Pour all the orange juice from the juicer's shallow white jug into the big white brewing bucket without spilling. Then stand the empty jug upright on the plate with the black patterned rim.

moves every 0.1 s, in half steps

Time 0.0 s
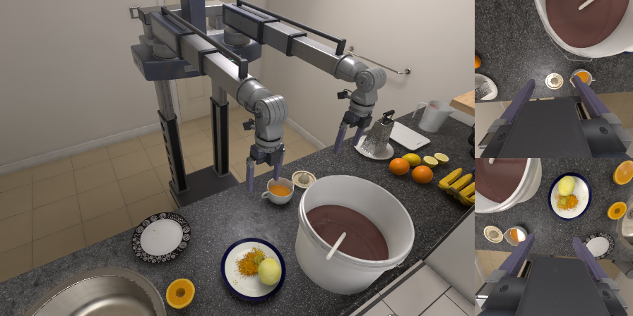C541 R519643383500600500413500450080e507580405 L593643426500600500413500450080e581580448

R500498502 L500498502
R494498501 L498498502500502500500
R488498499498502500500 L498498500498504500500
R472498496498504500500 L494498499498508500500
R457496493496506497500 L491496496496512497500
R433496486495510497500 L485496493495520497500
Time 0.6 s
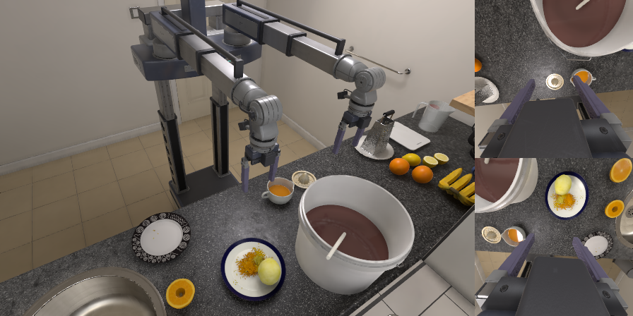C541 R515643382500600499412500452080e502580405 L592643425501600499411500455080e580580448

R415496484493514496500 L482496490493524496500
R399496485493516496500 L478496489491530496500
R388496487493516496500 L474496488491532496500
R382496487491518496500 L470496486488536498500
R381496491491518496500 L468494485488536498500
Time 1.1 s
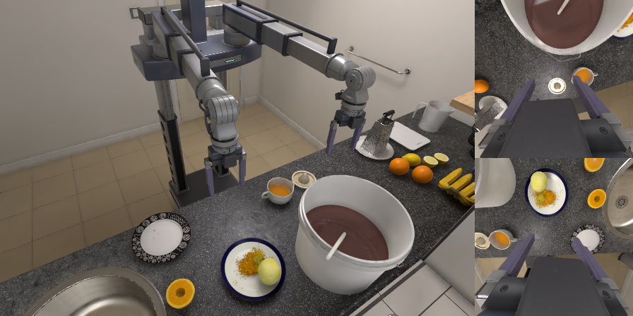C541 R491643378503600492407500464080e480580407 L587642422502600491402500478080e574580450

R380494495490520498500 L466494485488536499500
R382494500490518498500 L462494486490534500500
R381494504488520498500 L460494487490534500500
R379494509488520498500 L457494489490534500500
R381494514488520499500 L455494491489536502500
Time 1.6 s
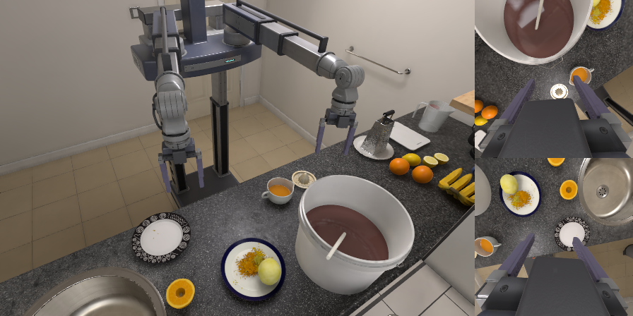C541 R461642378504598483402501480080e453580414 L578642418499598482400500508080e567580452

R382494518490520500500 L453492490487536501500
R383492522490520500500 L450492494489536502500
R382492526488520499500 L448492495489534504500
R385490531488520499500 L446492497489534504500
R387492533487520501500 L443492498489534504500
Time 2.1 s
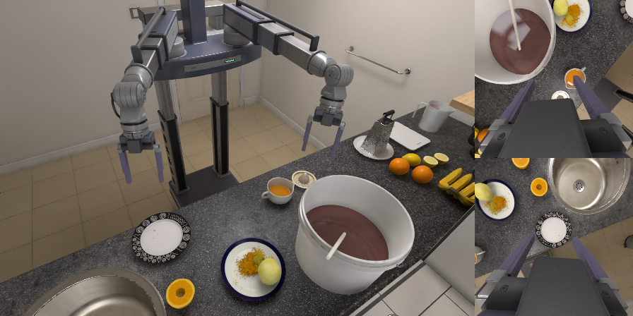C541 R432641383502596473400501497080e430580425 L565640416490596475407500538080e561580455

R387490540489520502500 L440490502491536506500
R389490544489520502500 L442490504491536506500
R390488548489522502500 L443488508491536506500
R391488553489522502500 L440488512491536506500
R394488557487522503500 L437488515492534509500
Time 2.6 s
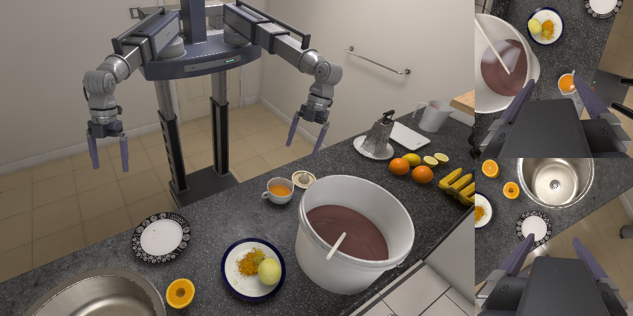C541 R404638394495593465401501514080e411580441 L551638417477593472423501564080e555580458

R397488562487522503500 L437490517492534509500
R400488567489522504500 L438490522494536509500
R404486570489522504500 L440488524494536509500
R411486571489522504500 L441488526494534509500
R420486571489522506500 L445488527494530509500
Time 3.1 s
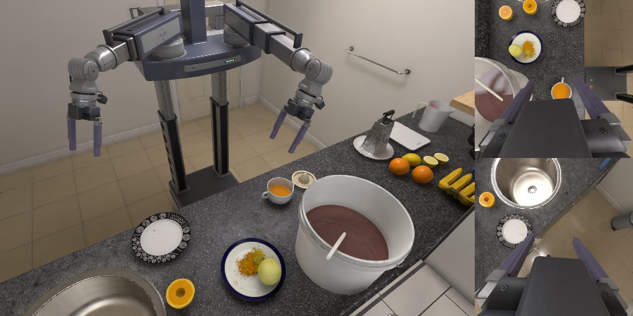C541 R380636410486589457405501532080e397580461 L535636422463589476445500584080e550580461

R434486562491518504500 L453488527496526507500
R448488554493514505500 L464490523497522505500
R464492537495510503500 L476494517499516504500
R476494526497508504500 L485496511499510504500
R487496514 L492496507499506504500
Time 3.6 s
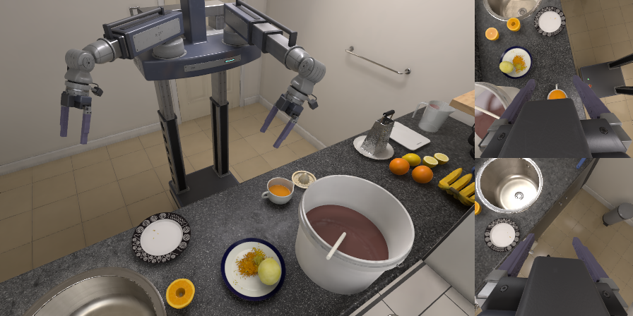C541 R367634422479586454410501543080e392580473 L526634427455587481460500592080e546580463

hold
hold
hold
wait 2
R504498503
L502500500500500500500
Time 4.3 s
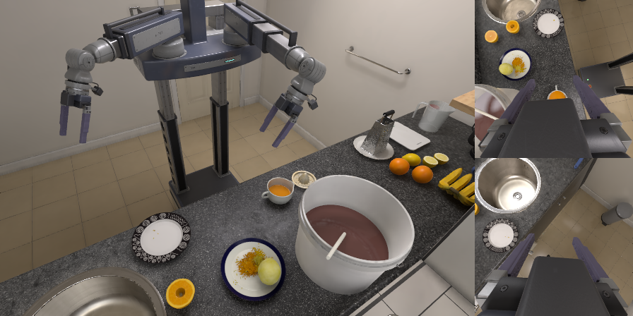C541 R367634423478586454410500544080e392580474 L526634427454587481462500592080e546580463

hold
R502498500
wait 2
R502500500 L500502502
R502508500e500510500 L500508502e500510502
R502518500e500520500 L500518502e500520500
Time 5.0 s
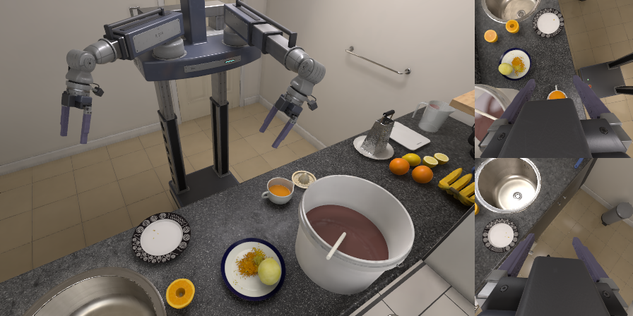C541 R367635423478586454410500544080e392580474 L526635427454587481462500592080e546580463

R500528500e500530500 L502530500e500530500
R500538500e500540500 L502540500e500540500
R502548502e498546498 L502550500e498546500
R502556502e499548496 L502556500e494548499
R502560502e495550493 L502562500e493550496
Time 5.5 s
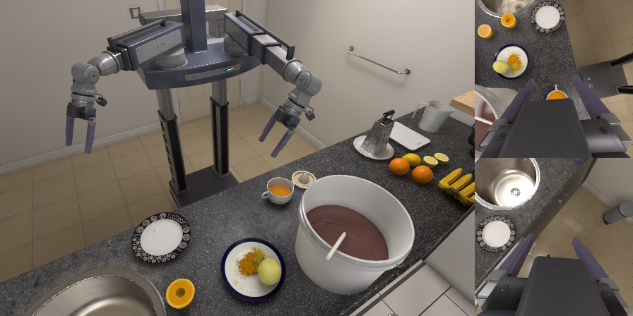C541 R367646423478586455410500544080e392590474 L526646427455587481462500592080e546590463

R500560500e497550493 L500560500e494550499
R502556500e498548498 L500556502e496548499
R502554500e500548500 L502554502e500548502
R502556502e500548500 L502558502e498548500
R500556502e498548498 L502556500e498548500
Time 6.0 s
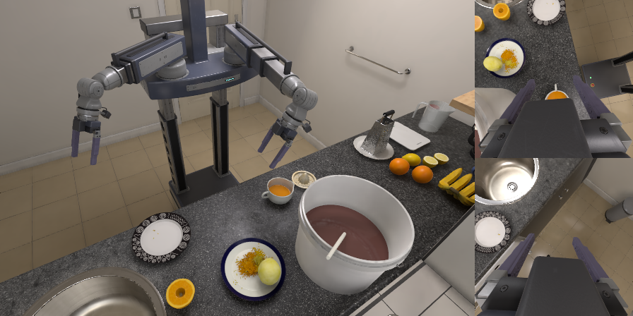C541 R367659423478587455410500544080e392603473 L526659427456588482462500592080e546603463

R500556500e500548498 L500556500e498548500
R502554500e500548498 L502556500e500548500
R502554500e500548500 L502556500e498548500
R502554502e500548500 L502556500e498548500
R500554500e500548500 L500554502e500548500
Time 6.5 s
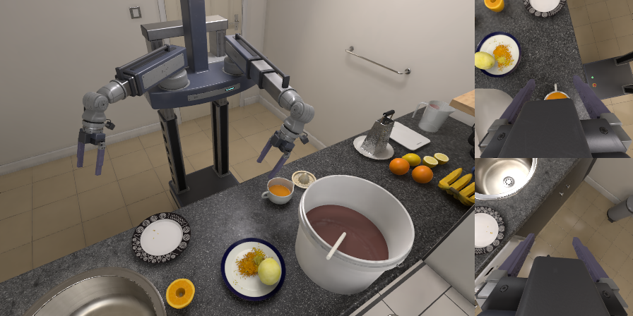C541 R367671423478587455410500544080e392615473 L526672427456588482462500592080e546615462

R502556500e500548498 L500556502e498548500
R502556500e498548498 L502558502e498548500
R502556502e500548498 L502558500e498548498
R500554502e500548500 L502556500e500548500
R500554500e500548500 L500556500e500548500
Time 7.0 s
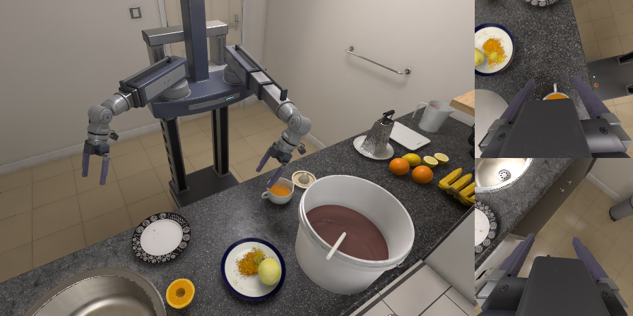C541 R367684423478587455410500544080e392628473 L526684427456588482462500592080e545628463

R502554500e500548498 L500556500e498548500
R502554500e500548500 L502556500e500548500
R502550502e502548502 L502550500e502548500
R500540500e503548507 L502542502e507548504
R500530500e503536505 L502530502e504536503
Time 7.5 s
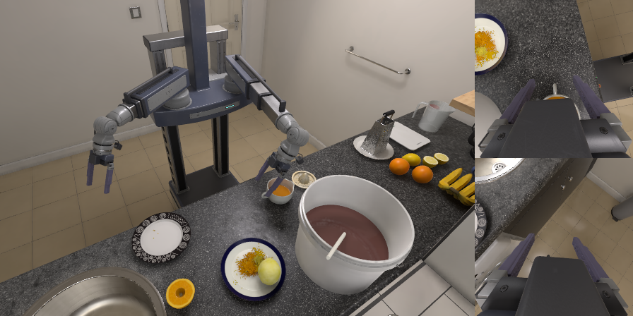C541 R367695423478586454410500544080e392640474 L526696427454587481462500592080e546640463

R502514500e502520502 L502516502e502520500
R502502502
hold
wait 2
R500502500 L500502500
R500512500e500516500 L500514500e500516500
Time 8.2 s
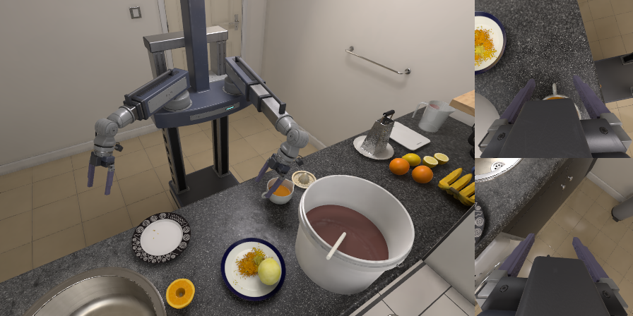C541 R367697423478586454410500544080e392643474 L526697427454587481462500592080e546643463

R502530500e500532500 L502532500e500532500
R502546500e500544498 L502548500e498544500
R502554500e499550496 L502556500e496550499
R500552500e498550498 L500552500e496550499
R500542500e502546502 L500544500e502546500
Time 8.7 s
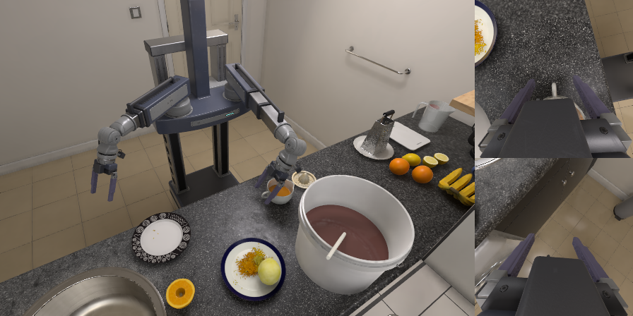C541 R367707423478586454410500544080e392653474 L526708427455587481462500592080e546653463

R502526500e502530502 L502526500e502530500
R502508502
L502498502
hold
hold
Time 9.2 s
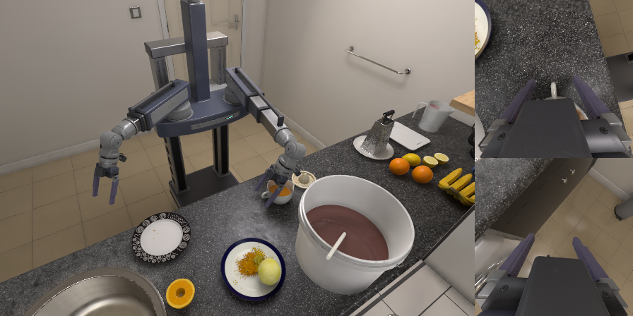C541 R367711423478586454410500544080e392657474 L526711427454587481462500592080e546657463

hold
L500500500500500500460
L500500500500500500460
L502498500500500500460
L502498500
hold
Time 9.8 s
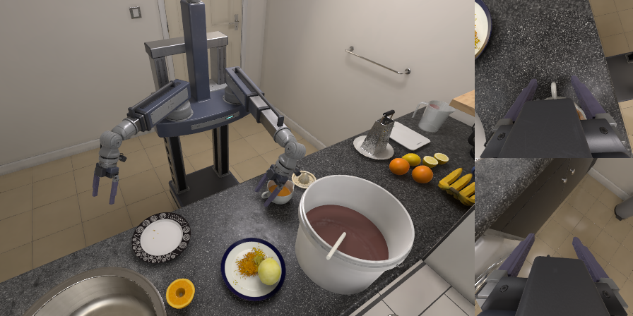C541 R367711423478586454410500544080e392657474 L526711427454587481462500592067e546657463

L500498500500500500460
L500498502500500500460
L502498502500500500460
L502498500500500500460
L502498500500500500463
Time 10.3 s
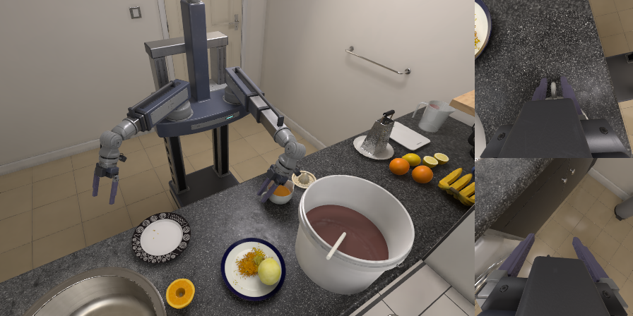C541 R367711423478586454410500544080e392657474 L526711427454587481462500592023e546657463

hold
hold
hold
hold
hold
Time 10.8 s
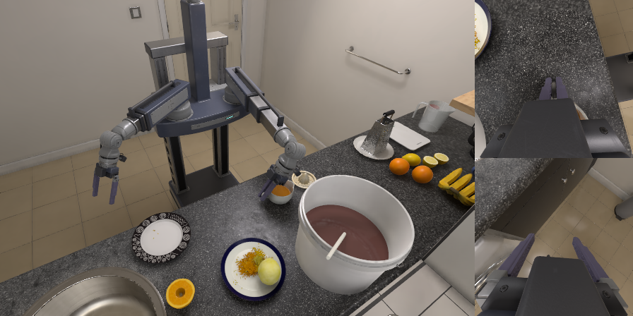C541 R367711423478586454410500544080e392657474 L526711427454587481462500592009e546657463

hold
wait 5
R500492500 L502494502
R500484500e500486500 L502484502e500486502
R502472500e500476500 L502474500e500476500
R502464502e502466500 L502464500e500466500
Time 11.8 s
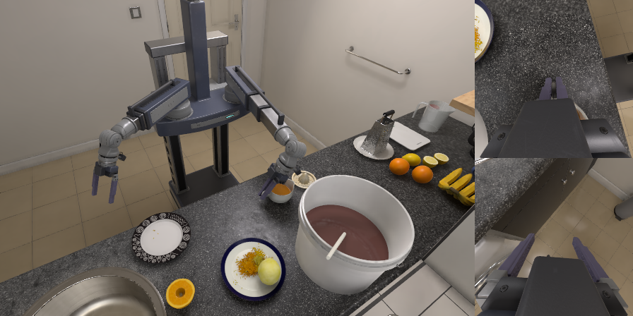C541 R367708423478586454410500544080e392654474 L526709427454586481462500592009e547654463

R502454502e502458502 L502454500e500458500
R500446500e502452502 L502446502e502452502
R500438500e503450507 L502438502e504450503
R500436500e505452507 L502438502e505452503
R502438502e505452507 L502438500e504452503
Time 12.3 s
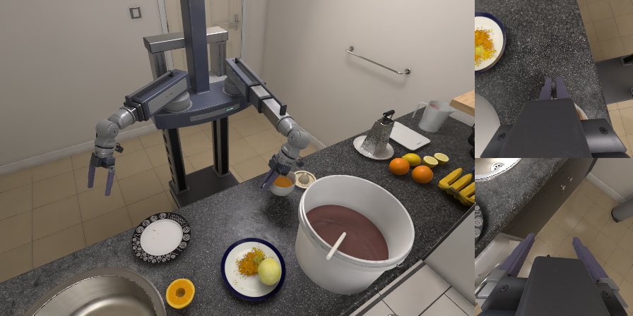C541 R367696423477585453410500544080e393643475 L526697428452586480462500592009e547643463

R502438502e503452505 L500438500e502452500
R502440500e502452502 L500440500e500452500
R500442500e500452500 L502442502e498452502
R500442500e500452500 L502442502e498452502
R500440502e500452502 L502442502e498452502
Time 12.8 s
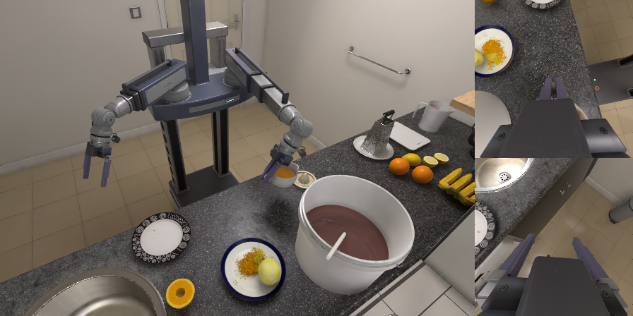C541 R367684423477585453410500544080e393630475 L526684427452585480462500592009e548630463

R502440502e502452502 L502442502e498452500
R502440502e502452502 L502442500e498452500
R502442500e502452500 L500442500e498452500
R500438500e502452502 L500440500e500452500
R500440500e502452502 L502440502e500452502
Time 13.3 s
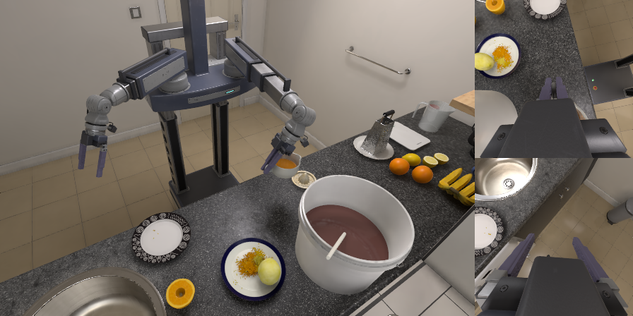C541 R367671423477585453410500544080e393618475 L526671427452585480462500592009e547618463

R500442502e500452502 L502442502e500452502
R502442502e500452500 L502442502e500452500
R502440500e502452502 L502442500e498452500
R502440500e502452502 L502442500e500452500
R500440500e502452502 L502442502e500452500
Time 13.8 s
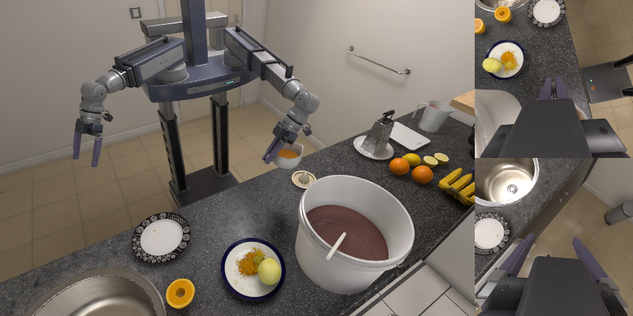C541 R367659423477585452410500544080e393605475 L526659427452585480462500592009e547605463

R500440502e502452502 L502440502e500452502
R500442502e500452500 L502442502e500452500
R502446502e500452498 L502448500e496452499
R502456500e497454493 L500456500e493454496
R502466500e499466496 L500468500e494466499
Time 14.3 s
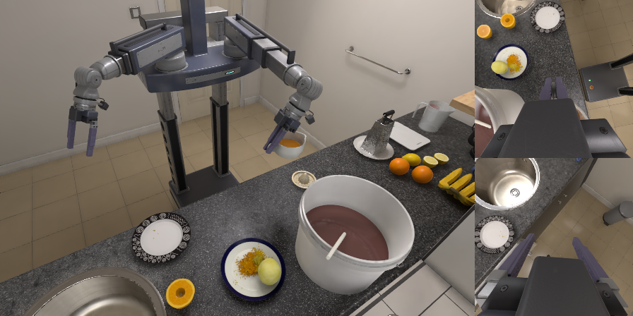C541 R367647423478586454410500544080e392593475 L526647427453586481462500592009e547593463

R500480500e498482498 L502480502e496482499
R502492502
L502498502500500498500
hold
hold
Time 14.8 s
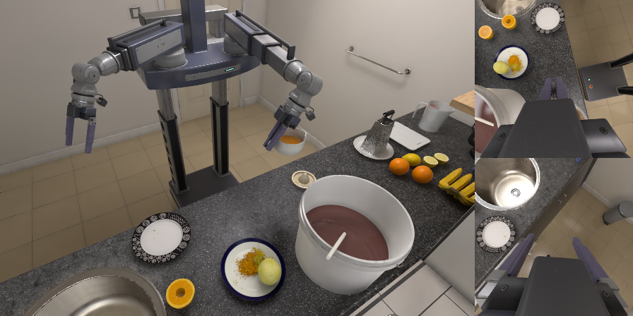C541 R367644423478586454410500544080e392590474 L526645427454587481462500592009e546590463

hold
L505498495500498498500
L509498486500496498500
L517498469500492498500
L522500454500488498500
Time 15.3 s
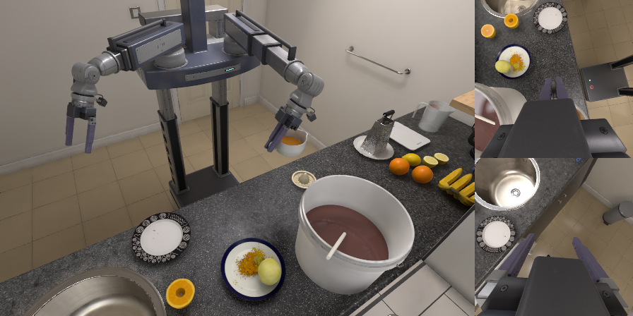C541 R367644423478586454410500544080e392590474 L527645425454587480459500591009e547590461

L530500435500484498500
L537498422500480498500
L546498409500476498500
L552498400500472498500
L554498399500472498500
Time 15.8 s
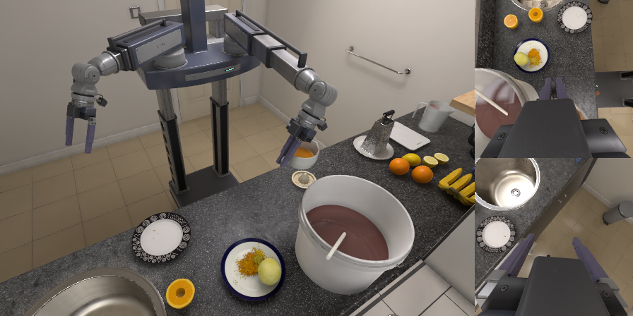C541 R367644423478586454410500544080e392590474 L537645404459587472444500583009e554590446

L554498399500472498500
L556498399500472498500
L556496399500472500500
L557492402496472501500
L557486402493472505500
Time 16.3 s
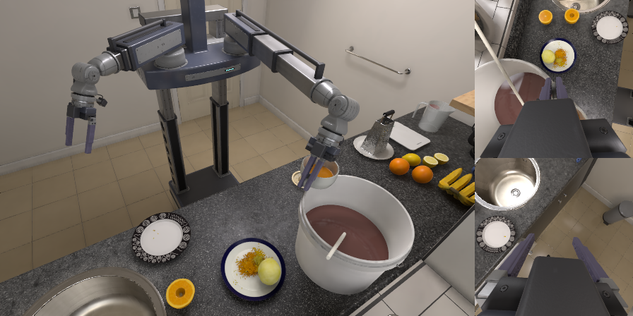C541 R367644423478586454410500544080e392590474 L550644379466586462426500567009e563590426

L559478404488472508500
L559472406483474511500
L558464410479474512500
L557458416477474513500
L552456427475476513500
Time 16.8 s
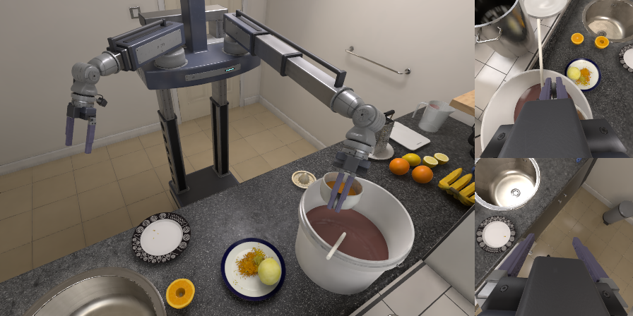C541 R367644423478586454410500544080e392590474 L564638355468575442413501549009e574590415

L545456440477480512500
R500498502 L538462457480484508500
L529468469484488507500
L521476480489492504500
L513484488493496503500
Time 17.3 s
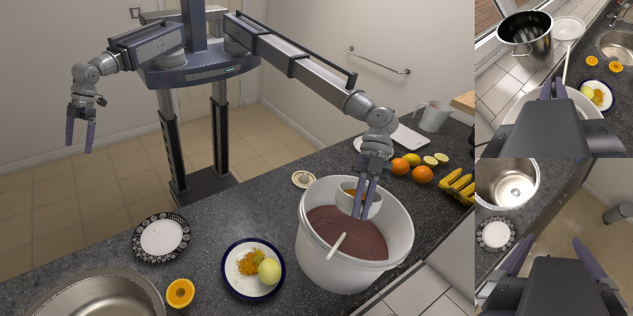C541 R367644423478586454410500544080e392590474 L573630344471562427407500537009e580590413

hold
hold
hold
hold
L500498502
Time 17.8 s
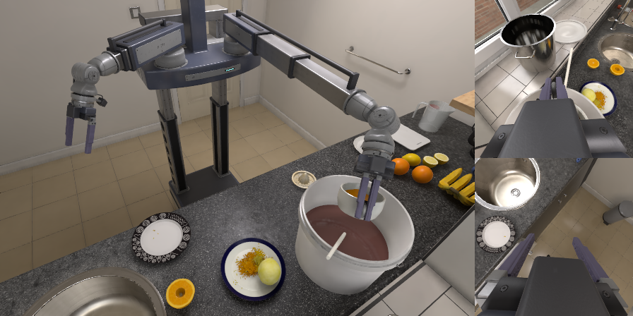C541 R367644423478586454410500544080e392590474 L573629343472561426407501536009e581590413

R502502502 L500502502
R502514502e502518500 L500514502e500518500
R500532502e500534500 L501532504e500534500
R500548502e499544496 L501550504e500544498
R500558502e497550493 L502558502e499550496
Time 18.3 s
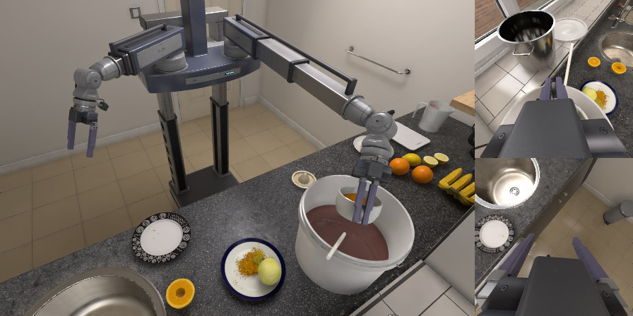C541 R367650423478586454410500544080e392596474 L573634343472561426407501536009e581596413

R502558502e497550495 L500558502e499550496
R500554502e498548498 L500552502e500548498
R500542502e503548505 L501542504e501548504
R500526502e503532507 L501524504e502532502
hold
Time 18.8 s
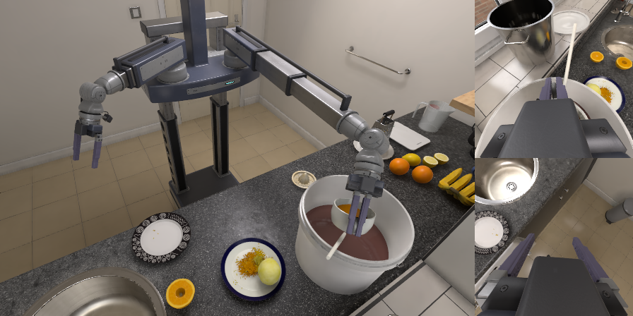C541 R367662423478586454410500544080e392608474 L573646343471561426407501536009e581608413

R502496502
hold
L500498502502500500500
hold
hold
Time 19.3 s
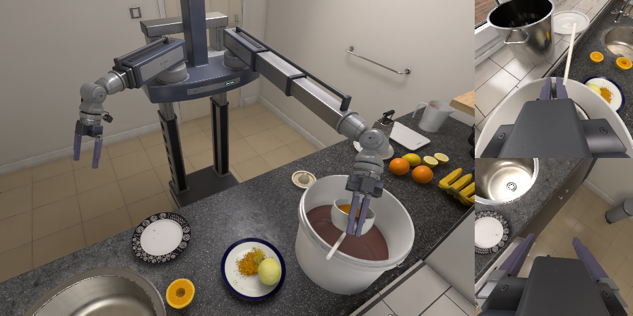C541 R367661423478586454410500544080e392607474 L573646343471561426407500536009e581607413

L500492502500500502500
L499486504495500503500
L501478506491500504500
L503470507487500505500
L504462509482500506500
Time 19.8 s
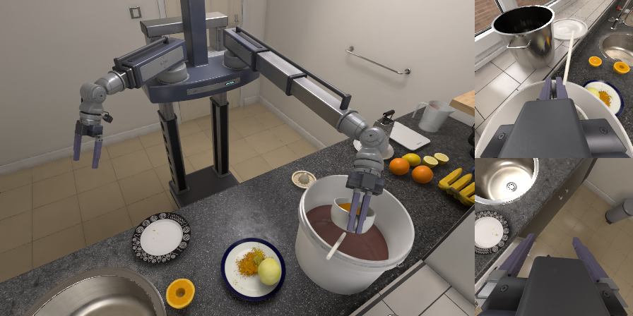C541 R367661423478586454410500544080e392607474 L573642344469555422407499536009e582607415

L506456511480500508500
L505452513478500508500
L507450514478500508500
L505452513480500508500
L505454513482500508500
